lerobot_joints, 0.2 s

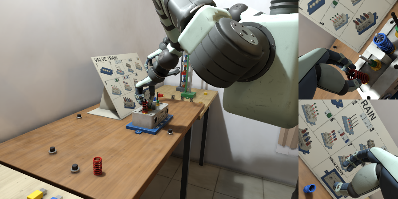R joints 120 23 46 69 31 -23 -59, 662 -153 191, 0 1 -100, 86 52 0, 34, tips 12 16 104, 20 63 105, 5 63 105, -8 34 55. L joints 132 -3 47 116 58 8 39, 472 59 107, 0 0 -100, -95 -31 0, 18, tips 13 -24 104, 20 -54 105, 6 -54 105, -8 -34 51. Torso joints 714. Base. Camera -137 584 350, 72 -64 -27, -66 -75 3
{"right_j1.pos": 120.4, "right_j2.pos": 22.8, "right_j3.pos": 46.2, "right_j4.pos": 68.6, "right_j5.pos": 30.9, "right_j6.pos": -23.2, "right_j7.pos": -58.9, "right_grip.pos": 42, "right_thumb_x.pos": 12.0, "right_thumb_y.pos": 16.0, "right_thumb_z.pos": 104.2, "right_index_x.pos": 20.0, "right_index_y.pos": 62.8, "right_index_z.pos": 105.2, "right_middle_x.pos": 5.1, "right_middle_y.pos": 62.9, "right_middle_z.pos": 104.9, "right_ring_x.pos": -8.0, "right_ring_y.pos": 33.6, "right_ring_z.pos": 55.3, "left_j1.pos": 131.8, "left_j2.pos": -3.3, "left_j3.pos": 47.1, "left_j4.pos": 116.2, "left_j5.pos": 57.8, "left_j6.pos": 7.9, "left_j7.pos": 38.6, "left_grip.pos": 22, "left_thumb_x.pos": 12.8, "left_thumb_y.pos": -23.6, "left_thumb_z.pos": 104.3, "left_index_x.pos": 20.1, "left_index_y.pos": -54.2, "left_index_z.pos": 105.2, "left_middle_x.pos": 5.7, "left_middle_y.pos": -54.2, "left_middle_z.pos": 104.6, "left_ring_x.pos": -8.3, "left_ring_y.pos": -34.2, "left_ring_z.pos": 50.7, "t1.pos": 714.2, "forward.pos": 0.0, "left.pos": 0.0, "turn_left.pos": 0.0}

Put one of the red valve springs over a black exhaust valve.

{"right_j1.pos": 120.4, "right_j2.pos": 22.8, "right_j3.pos": 46.2, "right_j4.pos": 68.5, "right_j5.pos": 30.8, "right_j6.pos": -23.3, "right_j7.pos": -58.9, "right_grip.pos": 42, "right_thumb_x.pos": 12.2, "right_thumb_y.pos": 16.5, "right_thumb_z.pos": 104.4, "right_index_x.pos": 20.0, "right_index_y.pos": 62.9, "right_index_z.pos": 105.1, "right_middle_x.pos": 5.0, "right_middle_y.pos": 62.9, "right_middle_z.pos": 104.9, "right_ring_x.pos": -8.0, "right_ring_y.pos": 33.6, "right_ring_z.pos": 55.4, "left_j1.pos": 131.8, "left_j2.pos": -3.2, "left_j3.pos": 47.1, "left_j4.pos": 116.2, "left_j5.pos": 57.8, "left_j6.pos": 7.9, "left_j7.pos": 38.5, "left_grip.pos": 19, "left_thumb_x.pos": 13.8, "left_thumb_y.pos": -24.6, "left_thumb_z.pos": 104.3, "left_index_x.pos": 20.0, "left_index_y.pos": -53.5, "left_index_z.pos": 105.5, "left_middle_x.pos": 5.7, "left_middle_y.pos": -53.2, "left_middle_z.pos": 105.1, "left_ring_x.pos": -8.3, "left_ring_y.pos": -34.2, "left_ring_z.pos": 50.6, "t1.pos": 714.2, "forward.pos": 0.0, "left.pos": 0.0, "turn_left.pos": 0.0}
